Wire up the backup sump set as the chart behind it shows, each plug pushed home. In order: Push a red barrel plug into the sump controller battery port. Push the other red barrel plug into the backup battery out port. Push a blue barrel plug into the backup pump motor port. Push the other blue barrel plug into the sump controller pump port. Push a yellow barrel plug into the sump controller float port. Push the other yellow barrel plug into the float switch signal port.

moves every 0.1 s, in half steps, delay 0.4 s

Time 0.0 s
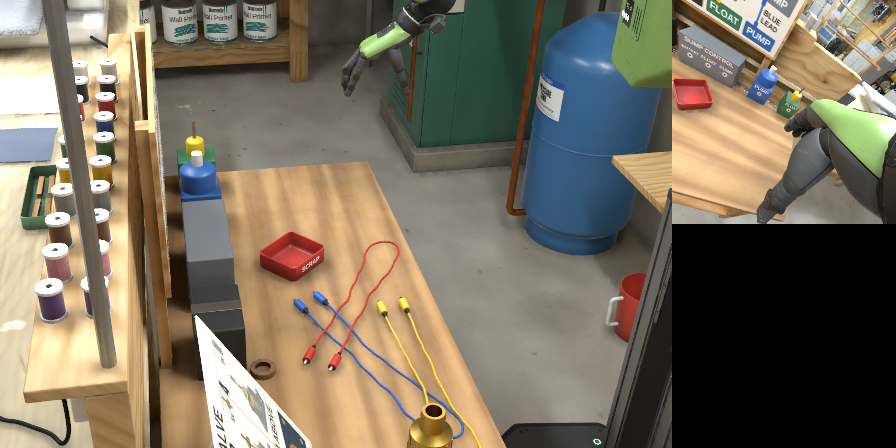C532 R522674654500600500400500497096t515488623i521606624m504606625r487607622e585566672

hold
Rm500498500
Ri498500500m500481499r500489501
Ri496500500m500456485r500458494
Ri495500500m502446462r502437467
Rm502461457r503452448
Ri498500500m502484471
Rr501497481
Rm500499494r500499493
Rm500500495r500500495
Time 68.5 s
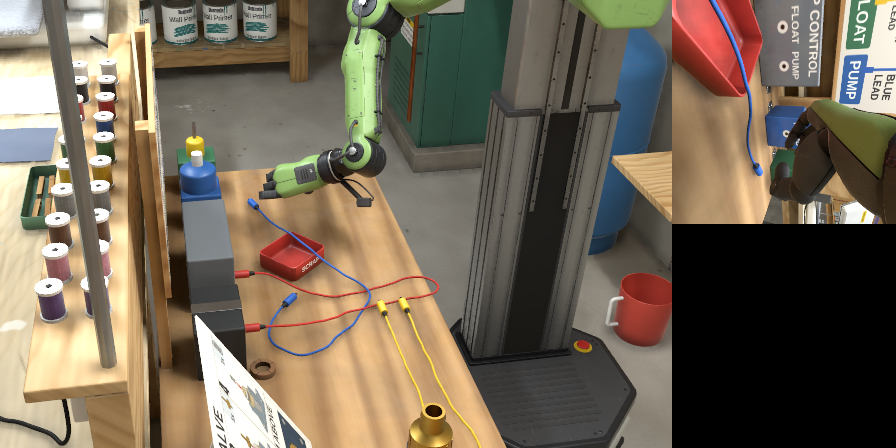C532 R473719628460563567412494453012t517528606i517566608m507544575r490540566e518634657

B462499516
R502500499 B474500511
B487500505
hold
hold
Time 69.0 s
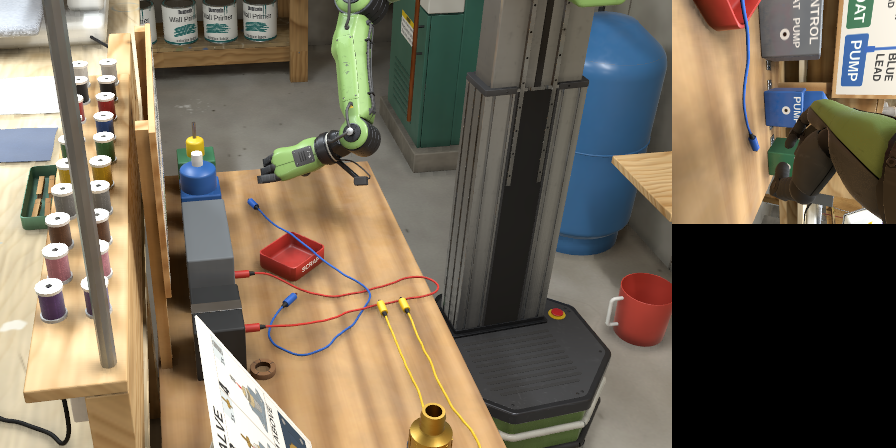C532 R470719642454563563416494446012t517528606i517566608m507544575r490540566e513634674

hold
hold
R500500503
hold
hold
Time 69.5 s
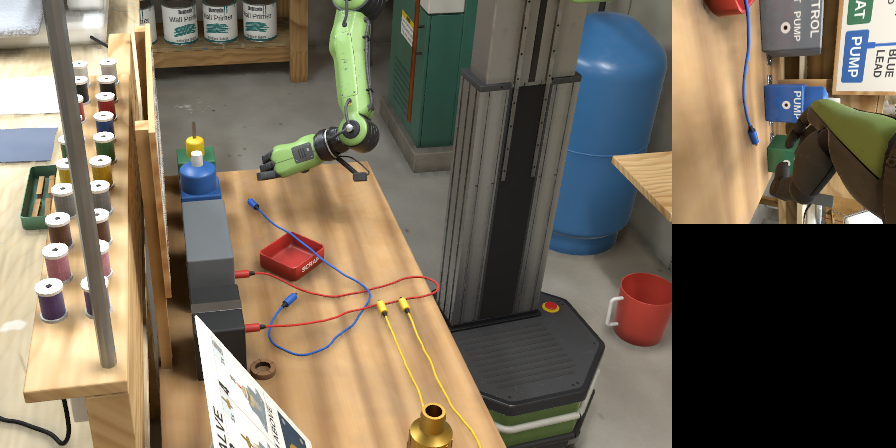C532 R470719644454563563417494445012t517528606i517566608m507544575r490540566e512633677

R485496494501500502500
R469490489501498504500
R451488485499498506500
R441490480498498504500
R443496478
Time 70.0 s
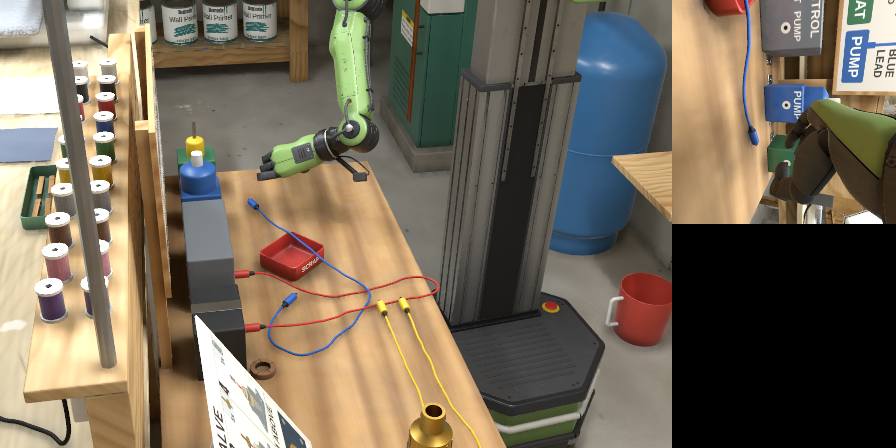C532 R468719643453562563417493445012t517528606i517566608m507544575r490540566e512634676

R457502483
R473506491499498498500
R486510495498498497500
hold
hold
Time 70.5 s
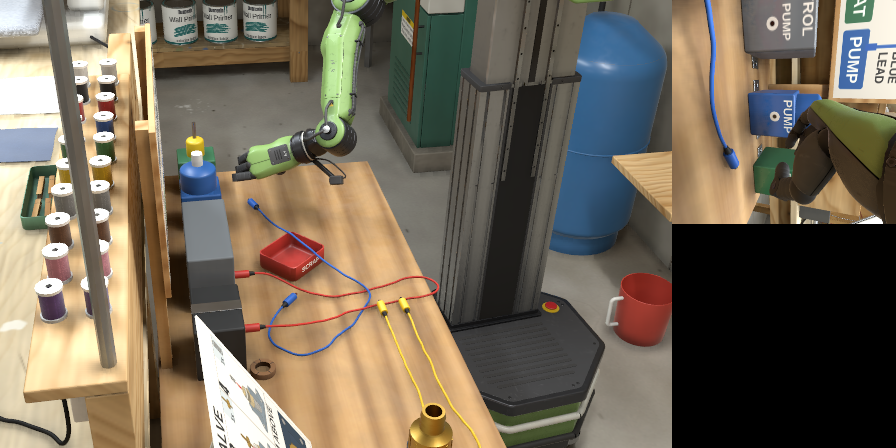C532 R455718638451561562418491444012t517528606i517566608m507544575r490540566e512634671

R502498499500500500500
hold
R501502502
R505512504499502498500
R509522505498504494500
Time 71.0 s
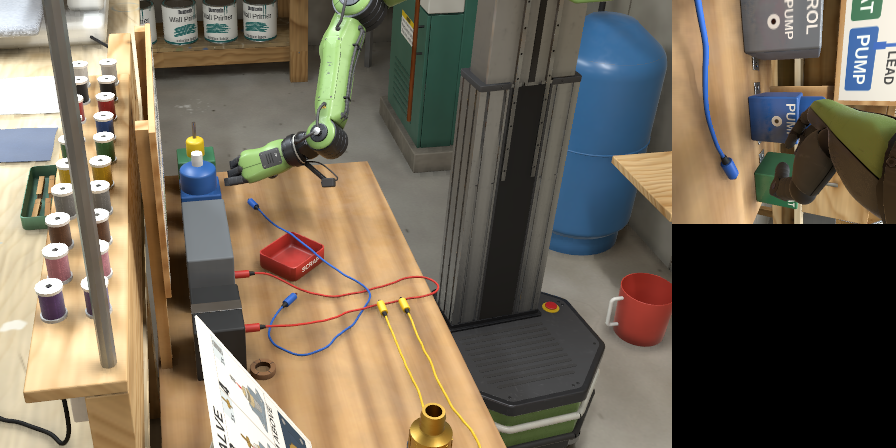C532 R453719638452563561418492444012t517528606i517566608m507544575r490540566e512635670

R513534507498504491500
R516544511497504490500
R515548509497504490500
R512546509497504490500
R508538507498502491500
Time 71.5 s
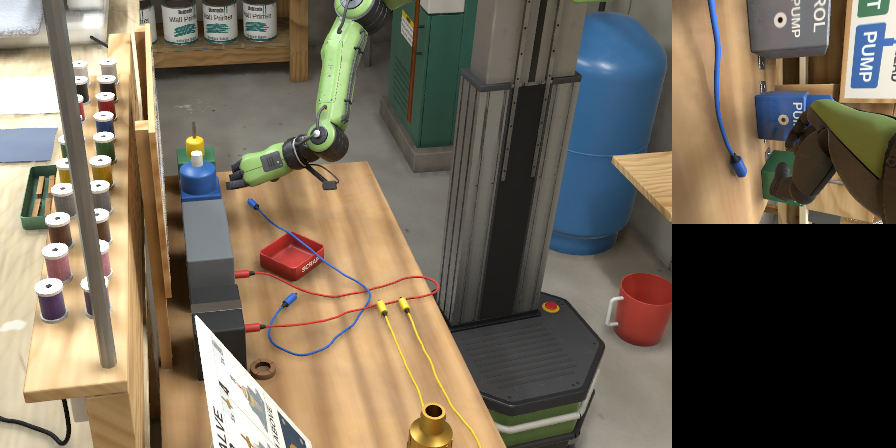C532 R455725639456565562416495446012t517528606i517566608m507544575r490540566e515638670

R505530504498502491500
R503522500
R501514502498500497500
R500506500499500498500
hold
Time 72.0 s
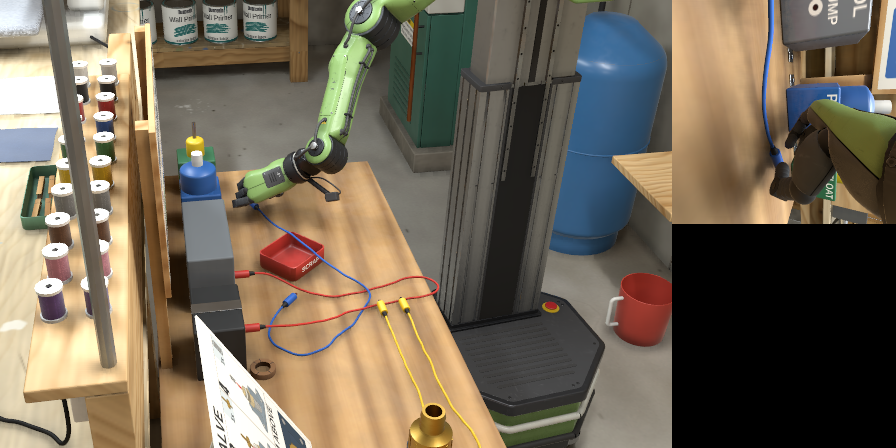C532 R458735641464570562415501448012t517528606i517566608m507544575r490540566e520645668

hold
Rt500504500i500496501
Rt500505500
Ri501495500
Ri501495500
Ri501495500
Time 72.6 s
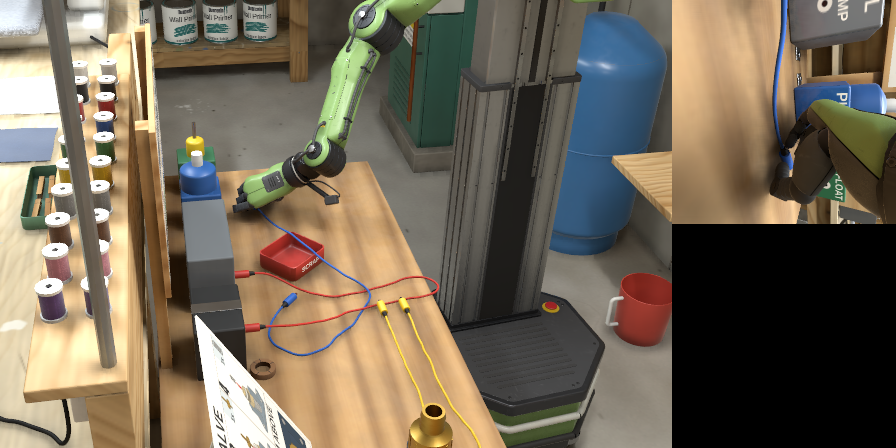C532 R458736641465571561414502449011t517529606i517566607m507544575r490540566e521646668

Rt501501500i501495500
Rt501502500i501495500
Rt500503500i500495500
Rt500500499i500498499m500500499
Rt501503497i501495497m500500497r500500498
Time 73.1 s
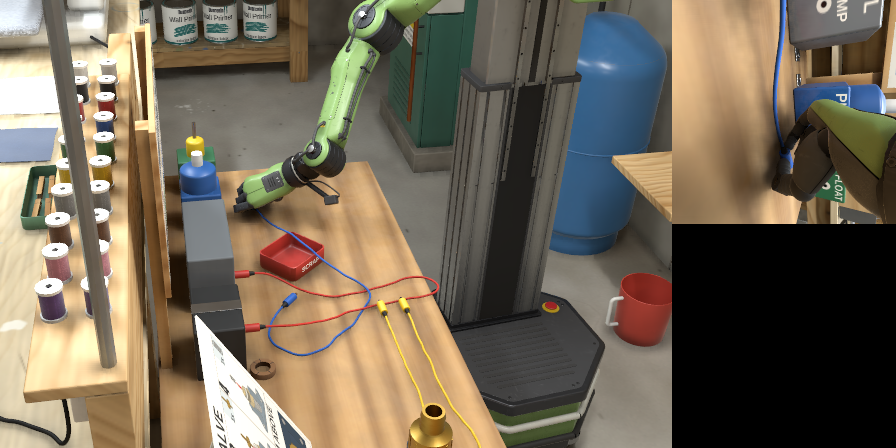C532 R458736640465571561414502448004t517533606i518562608m507544575r490540566e521646667

Rt501507496i501492496r500500497
Rt501508496m500500497r500500497
Ri502492497m500500497r500500497
Rt501508496i502491496m500500497r500500497
Rm500500497
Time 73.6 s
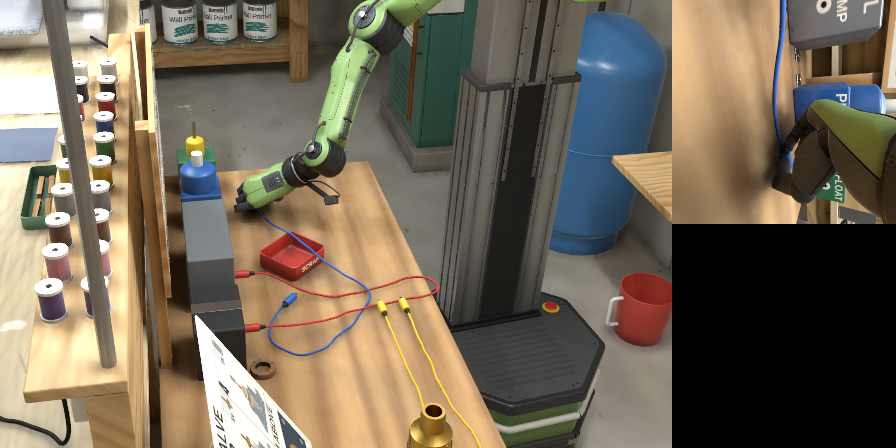C532 R458736640465571561414502449002t518534605i518559607m507544572r490540564e521646667

Rm500500497r500501497
hold
R501500502t501511495i502489495m500500497r500501498
R503486500502496503500t502517490i503483490r500501499
R503468498505492506500t503521488i504480487m500501498r500501499
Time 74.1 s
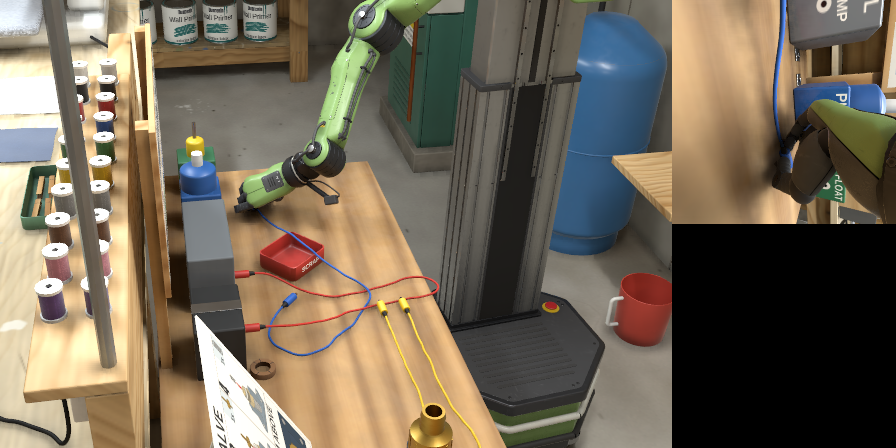C532 R458736641465571561414502449002t518535605i519559607m507544567r490541559e521646667

R502450493506482505500t503520488i503481487m500501498r500501498
R504446489508472504500t502516491i503484491m500501498
R506454488510468500500t501512494i502488494m500501498r500501498
R505468486512468496500t501514492i503487492
R505476486512468493500t501513493i503487493
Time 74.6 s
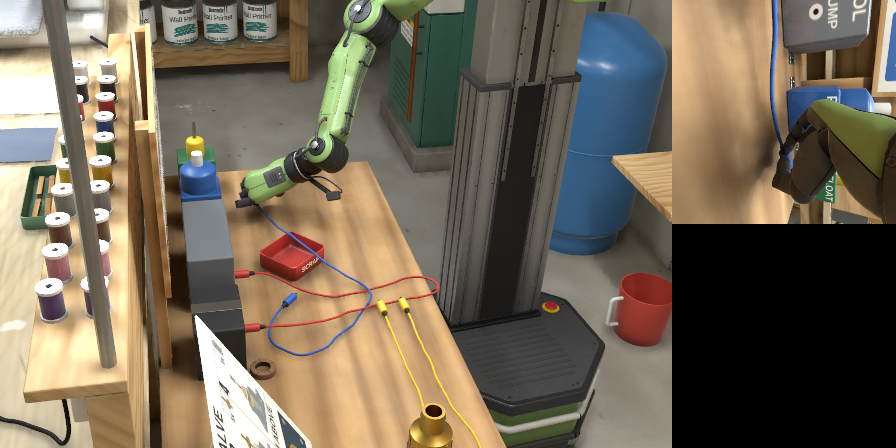C532 R458729639457567560420501440002t518535606i518559608m507545563r490543556e517641671

R505480486512468493500t501511494i502490494
R505484486514468492500t501510495r500500501
R505488486514468492500i497490494m500500501
R505490486514470492500
R503490488515470493500
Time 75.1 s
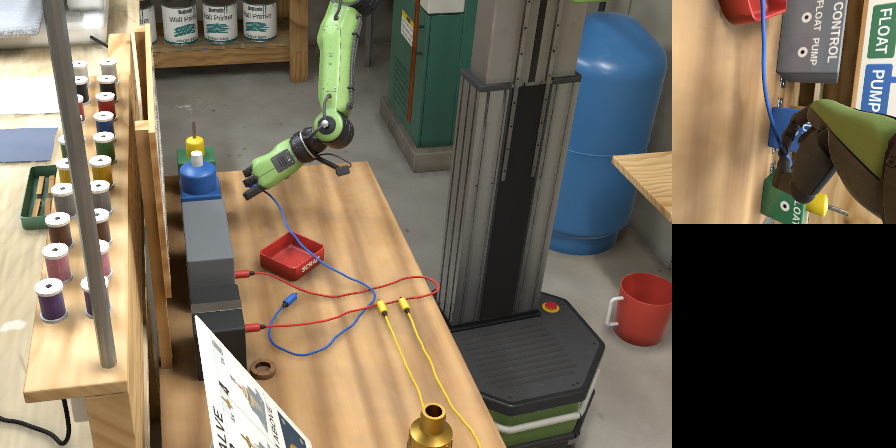C532 R459721636443564552439510422001t517535605i523558608m507546562r490543555e508627674

R502492486517470492500
R500494487517470492500
R500494487515470491500
R500496487515470491500
R500496487517470492500
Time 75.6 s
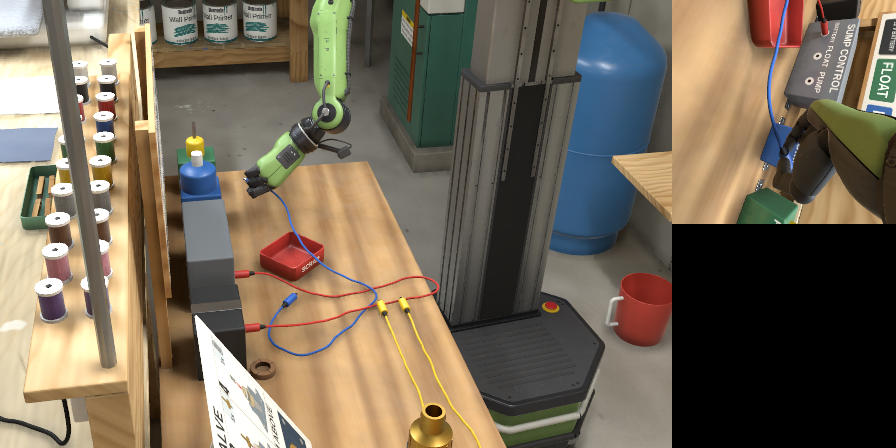C532 R459718632434561543465525410003t517535606i518559608m507546563r490543556e504618672

R497498487515470493500
R496498485514470492500
R493500488514470492500
R491500489512472493500
R490502490508478494500
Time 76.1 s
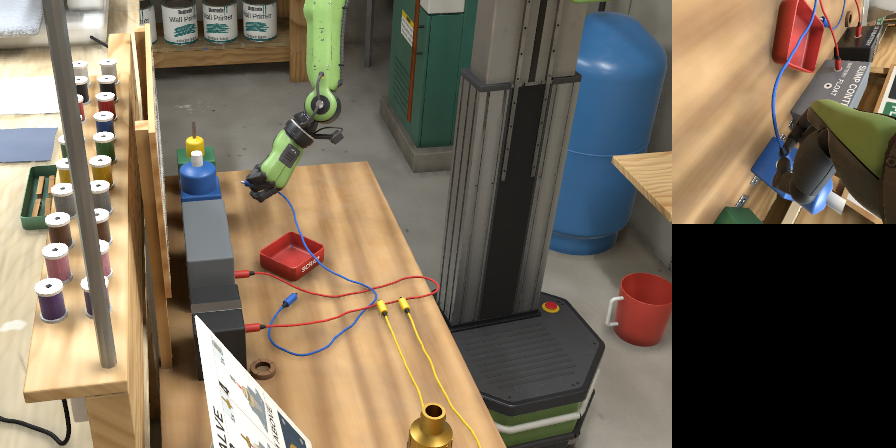C532 R459717628427560532493540409002t517535606i518558608m507546563r490543556e502612668

R485502491504484495500
R485504494500490497500
hold
R497502500500498500500
hold
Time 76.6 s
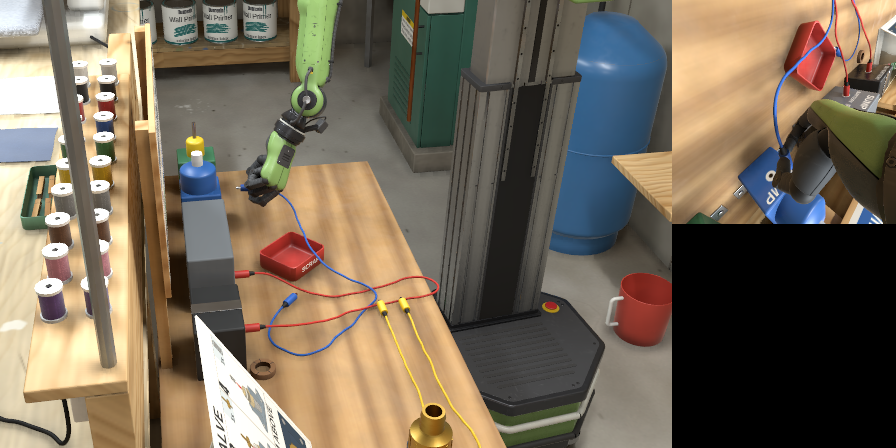C532 R456717624425562520517548414002t518535606i518558608m507546563r490543556e502610665

hold
R499512508499498498500
R493526518
R489530521498498497500
R486528518
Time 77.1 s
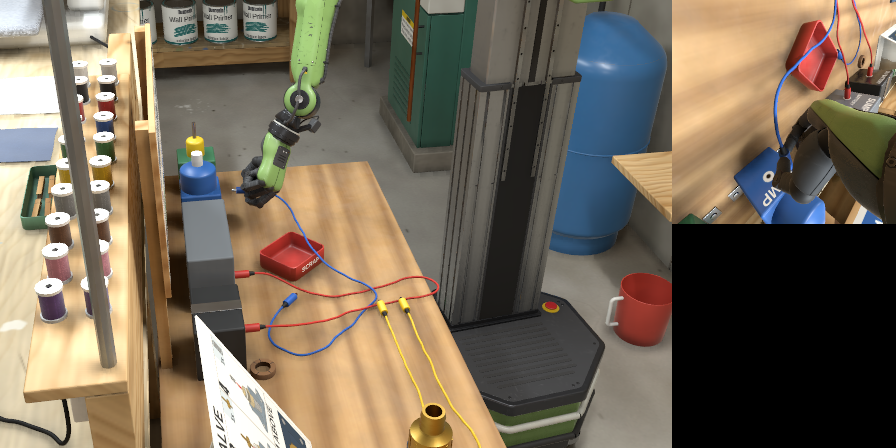C532 R455718624424563519518548414002t518535606i518558608m507546563r490543556e502611666

R484522512497500500500
R484514505497500500500
R484504499497500500500
R486500498497500500500
R486500498497500500500
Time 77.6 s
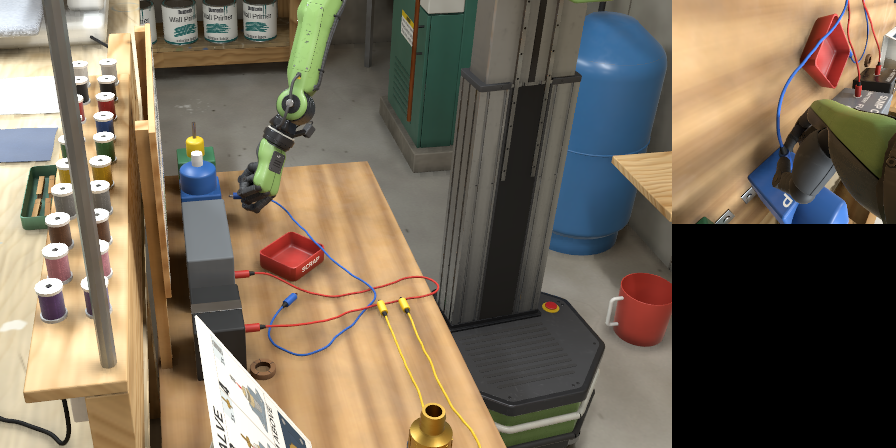C532 R452725628425564517520546414002t518535606i518558608m507546563r490543556e505620673

R489500499497500500500
R492498499
R490498500
Rt502512495i503488492
R494498502500500500500t501514493i503486490
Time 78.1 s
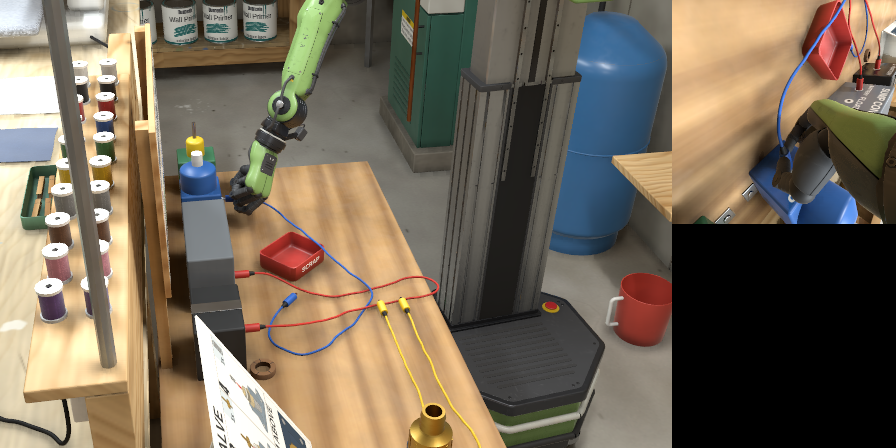C532 R448726628426565515521544412002t518535606i518559608m507546563r490543556e506623673

Rt501516492i502484489
R497500500t501518490i500482487
Rt502520488i503480486
Rt502521487i505479485
hold
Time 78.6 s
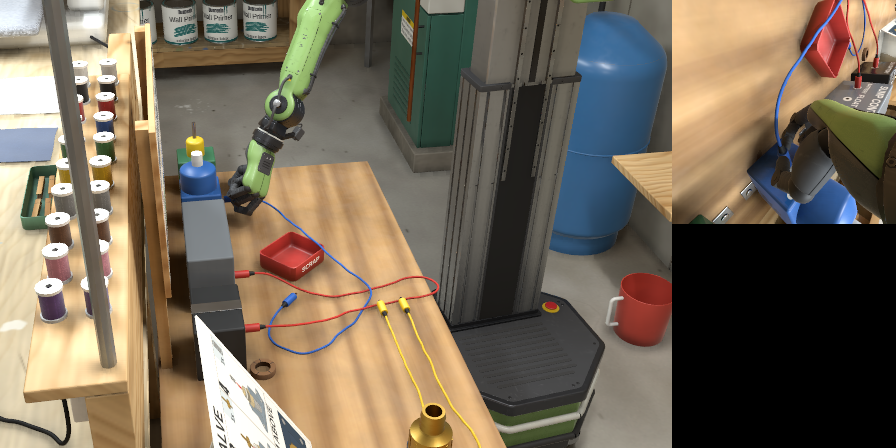C532 R448725628426566514521543412002t519535606i520559608m507546563r490543556e506623672

R494498502
R492498503
R490498503
R488498504498500501500
R487498503
R485498504
